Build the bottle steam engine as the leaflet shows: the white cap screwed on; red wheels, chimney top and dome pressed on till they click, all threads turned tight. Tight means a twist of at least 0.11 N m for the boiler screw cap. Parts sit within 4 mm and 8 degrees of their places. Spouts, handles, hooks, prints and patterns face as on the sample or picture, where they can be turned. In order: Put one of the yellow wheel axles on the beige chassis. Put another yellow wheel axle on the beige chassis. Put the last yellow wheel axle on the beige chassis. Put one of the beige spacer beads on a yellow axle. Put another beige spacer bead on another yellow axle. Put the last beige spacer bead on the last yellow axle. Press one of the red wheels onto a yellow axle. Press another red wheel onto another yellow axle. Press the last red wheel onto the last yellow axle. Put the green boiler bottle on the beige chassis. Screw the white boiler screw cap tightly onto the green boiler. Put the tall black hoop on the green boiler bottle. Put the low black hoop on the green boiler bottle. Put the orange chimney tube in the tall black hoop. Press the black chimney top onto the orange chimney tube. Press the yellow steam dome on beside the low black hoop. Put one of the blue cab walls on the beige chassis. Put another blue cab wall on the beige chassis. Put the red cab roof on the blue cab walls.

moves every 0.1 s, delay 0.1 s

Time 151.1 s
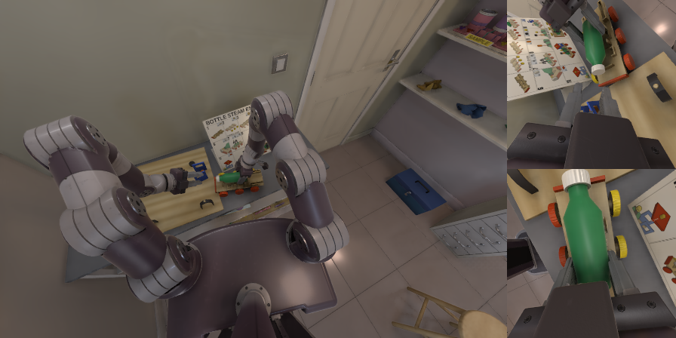C558 R473691352470595495485500599049e501570333 L429665339553568551483568428030e405557297

L466502476488471507500
R501500499 L464502475488471508500
L464502473487471508500
L463502472485471508500
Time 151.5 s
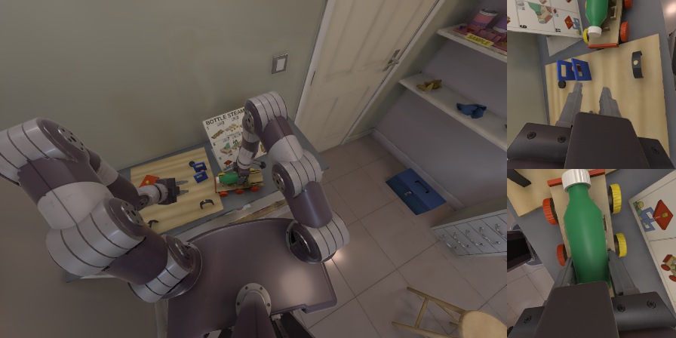C558 R473691352476597496485500599049e499570332 L413666328521581555512554416030e408550288

L462501471484472508500
L462501469483472507500
L464501469483472504500
L467500470483472501500
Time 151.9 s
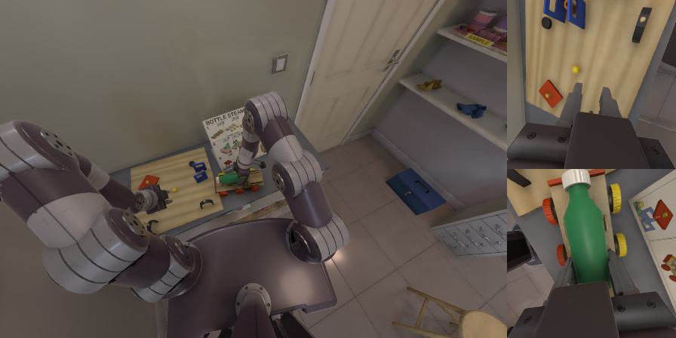C558 R473691353476597496485500599049e499570332 L396667315493593537544536418030e411546282

L469500472485472498500
L472499474487473496500
R500499500500500499500 L476498479490477495500
L482500485493482495500
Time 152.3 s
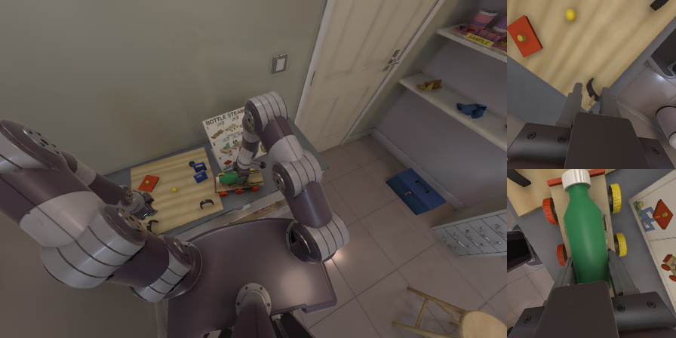C558 R473691353476597496485500599049e499570333 L385667305487598515572520434030e407545282

L486502488495486496500
L489500489496487495500
R502499498 L490500490497487495500
L491507491498486495500
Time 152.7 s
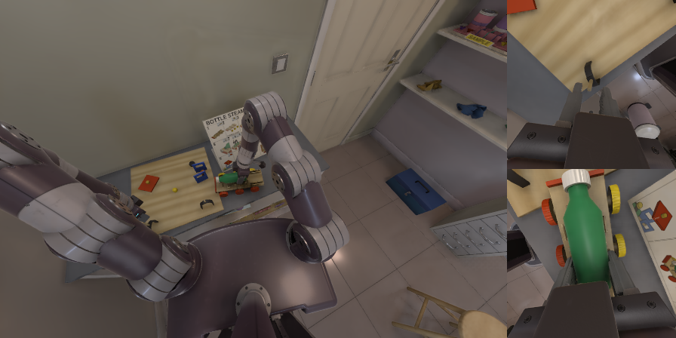C559 R473691353477597496485501599049e499570332 L379668298493600504587508452030e399545283

L493513491498487494500
L496509495499492496500
hold
hold
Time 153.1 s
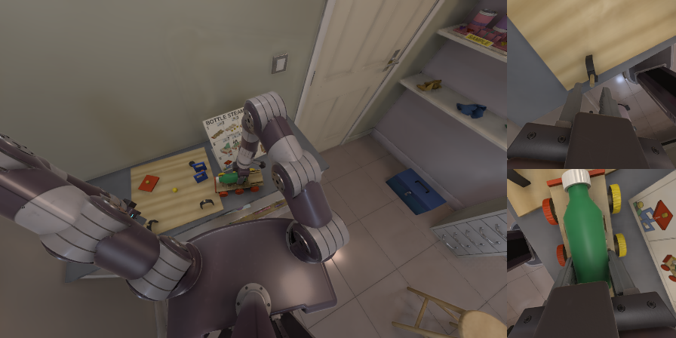C558 R474691353477597496485501599049e499570332 L375672296500600501595500468030e393549283

hold
L501499499500500500500
L501501499
R501502499 L501509499
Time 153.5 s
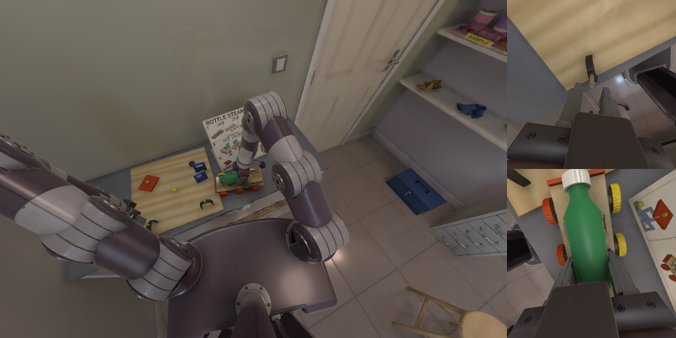C558 R473691353477597496485501599049e499570332 L375672296500600501595500468030e393549283

R503504498 L502517499
R504505498 L502521499
R503504499501499499515 L502520499
R502502499 L502519499
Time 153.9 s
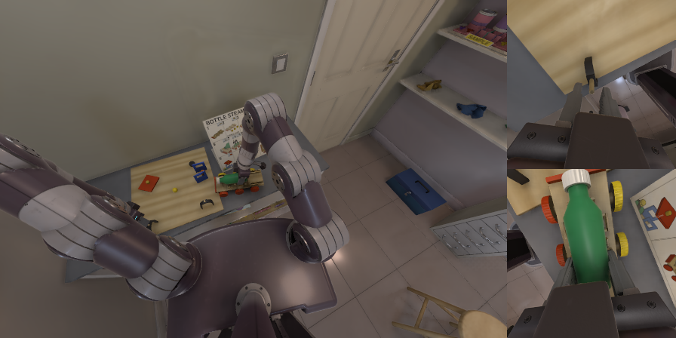C558 R474693352477597496485501599049e499571333 L375679295500600500595500468030e389554286

R501500499500500500500 L501517499
L501509499
hold
R502499499
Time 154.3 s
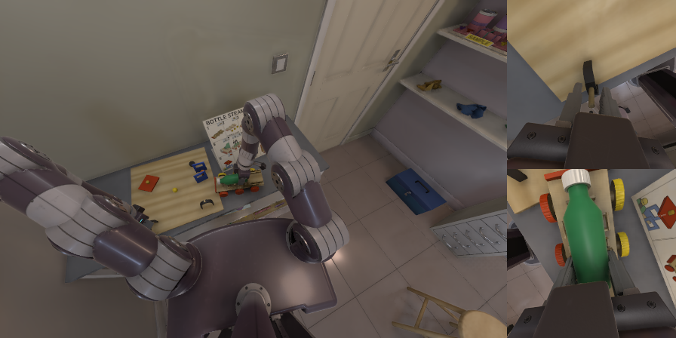C558 R474694352478597496484500599064e499571333 L375686295500600500595500468030e385561288

L501499499500500500494
hold
L501499499
L501499499500500500494
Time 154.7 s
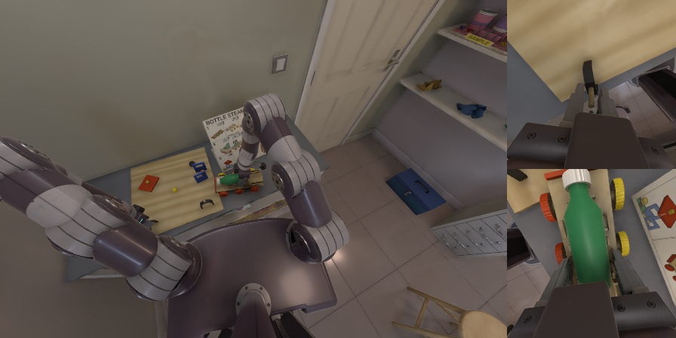C558 R474694352477597496484500599064e499571333 L375686295500600500595500468024e385561289

hold
L501499499500500500494
hold
L501499500500500501496
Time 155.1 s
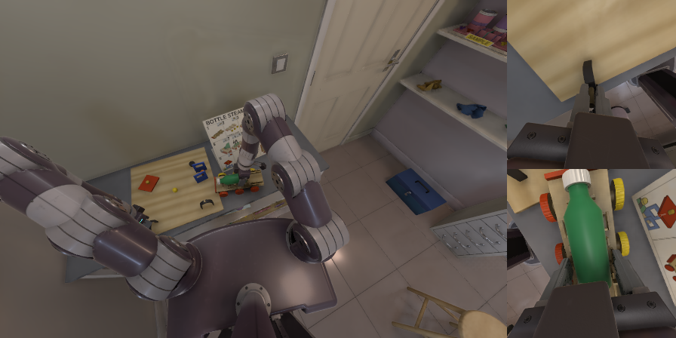C558 R474694352477597496484500599064e499571333 L375686295500600500595500468012e385561288

hold
L502499499500500500497
hold
hold
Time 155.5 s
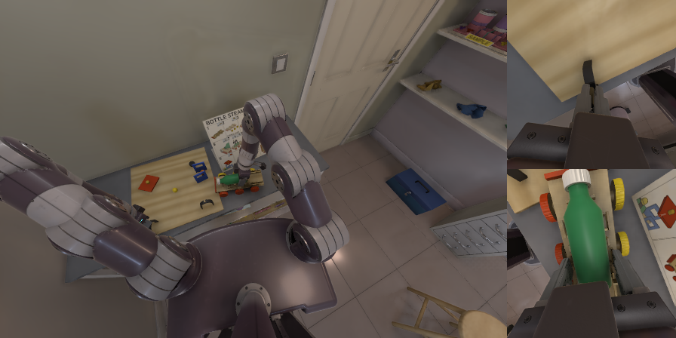C558 R474694352477597496484500599064e499571333 L375686295500600500595500468008e385561289

hold
hold
R501497499
R504487500
R507476500
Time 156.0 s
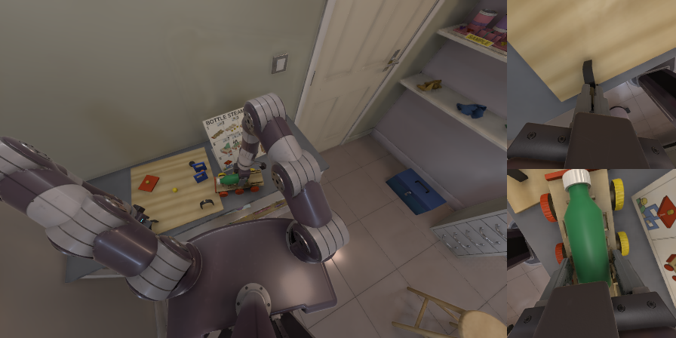C558 R475693352477597496484500599064e499571333 L375686295500600500595500468008e385561289

R508472500
R508475499
R505485499
hold
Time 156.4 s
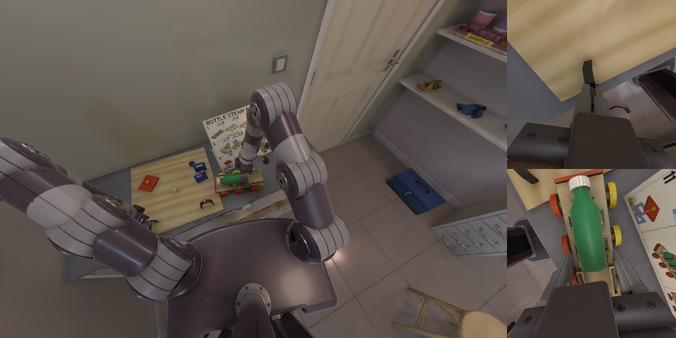C558 R477682353477597496484500599064e503562329 L375686295500600500595500468008e385561289

hold
hold
R506488500500499502500 L501493499
R513478501499498504530 L501487499
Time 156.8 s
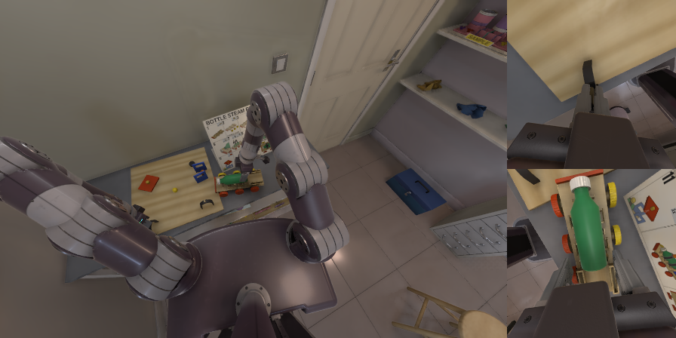C558 R478681352477597496484501599064e503561329 L375686295500600500595500468008e385561289

R527478503498499505500 L502483500
R539482506497500505500 L504480502
R545485507496500506500 L513471508
R547487508496500507500 L524465515
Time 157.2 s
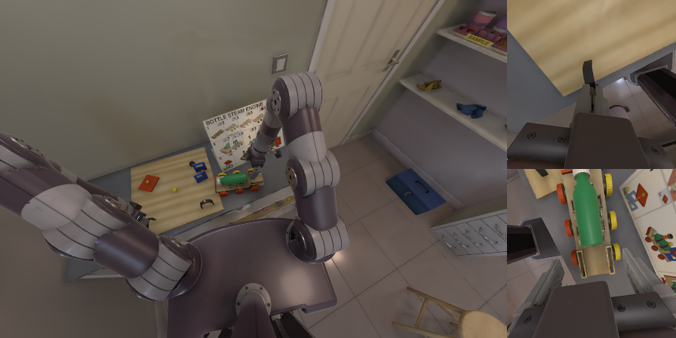C558 R490672355469595493483502598094e514555328 L377678296500600500595500468008e389555287

R548489508498500508500 L535471522500499500500
R547489508499501508500 L542481526
R546490508500502508500 L544489528500499500500
R543493508501502508500e521502502 L545493529e536496515
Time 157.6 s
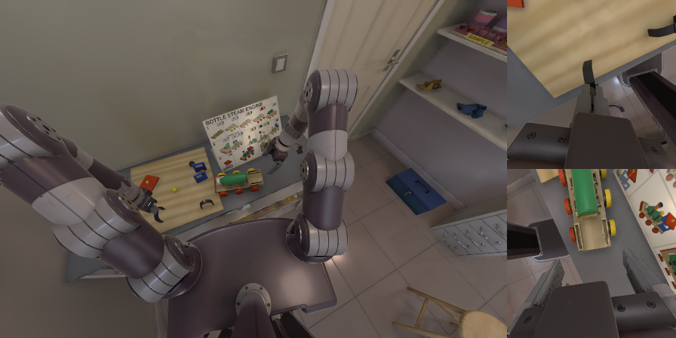C558 R509667359457590491484502599094e531554329 L391667306499600500595501469008e404545289

R532502506501501505500 L546494530500499499500
R520510502500500503500 L546493529
R509508501 L546494530
L545495530500499499500
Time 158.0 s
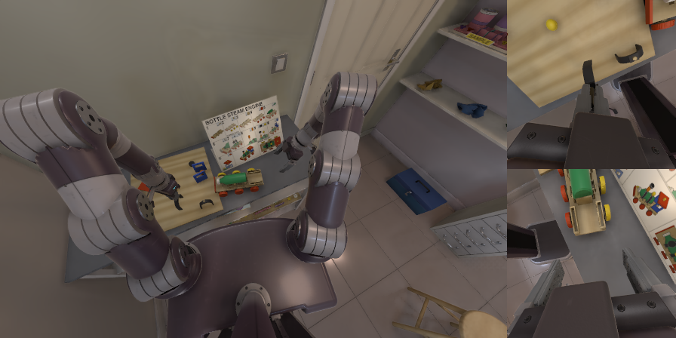C559 R521668361450586492485500599094e543557331 L414664321499600500595501470008e423542296

L545494529
L545494529501499499500
L546494530
L546494530501499499500
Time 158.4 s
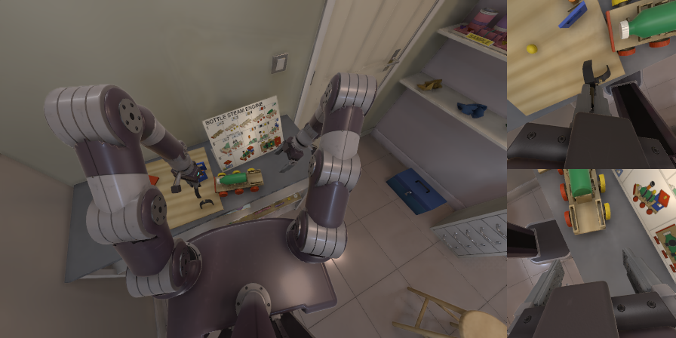C559 R522668361451587493485500599094e544557331 L431661332499600500596501472008e433543299

L545495529
L545495530
L545498530500499499500
L542503527
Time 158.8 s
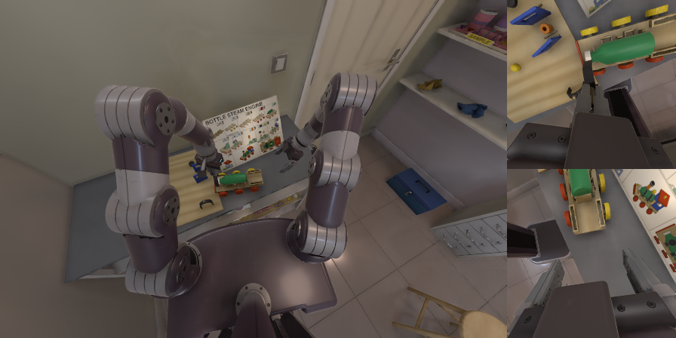C559 R521668361451587493485500599094e543557331 L451659345499600500596501473008e445546303

L527513517
L509521505
R499499498 L501516500
L499505499
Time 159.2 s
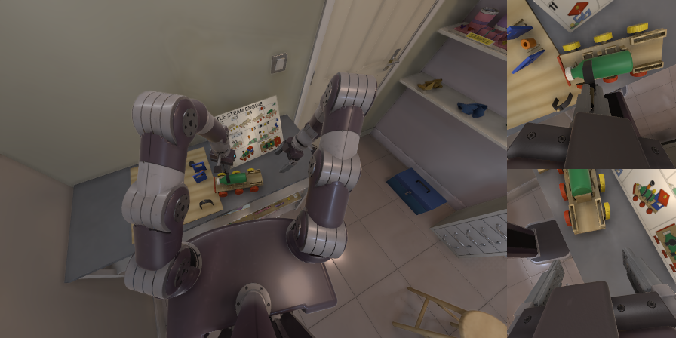C559 R521668361451587493485500599094e543557331 L460665351499600499596500473008e451553310

hold
hold
hold
L499500499
hold
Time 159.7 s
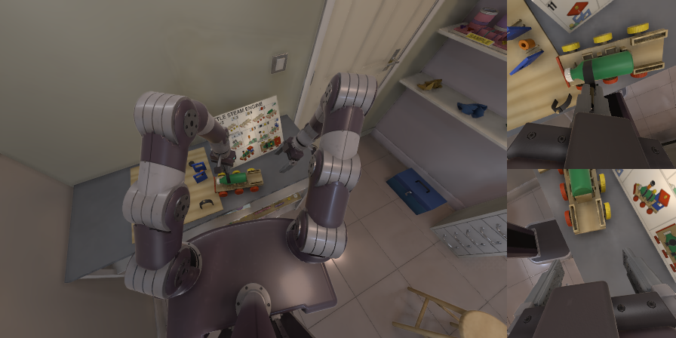C559 R521668361450587493485500599094e543557331 L461666351500600500596500473008e451554310

R498499499 L498500498
L498500498
hold
hold
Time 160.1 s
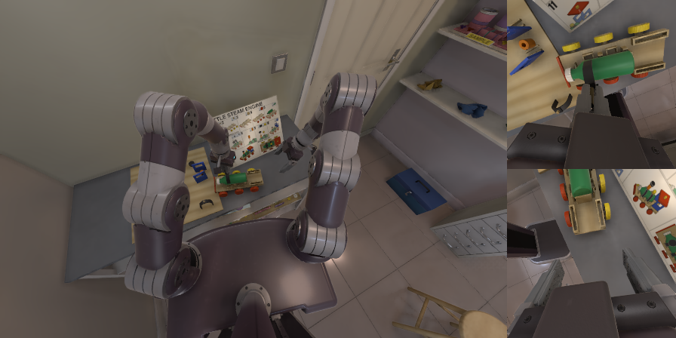C559 R521668361451587492485500599094e543557331 L460666351500600500596500473008e451554310

L499506499501500499500
L498513500501501499500
L498516500
L499514499
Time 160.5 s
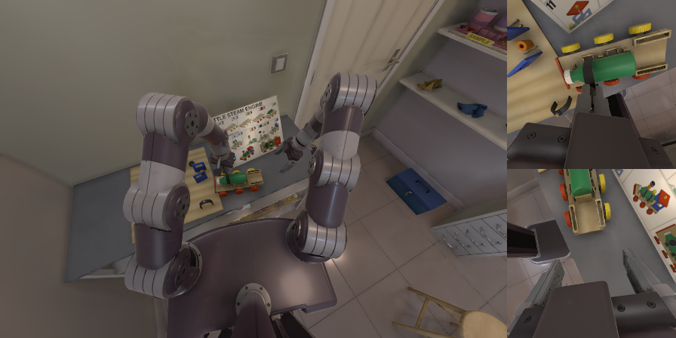C559 R521668361451587493485500599094e543557331 L460669351500600500596500472008e451556312

L499508498
hold
hold
hold
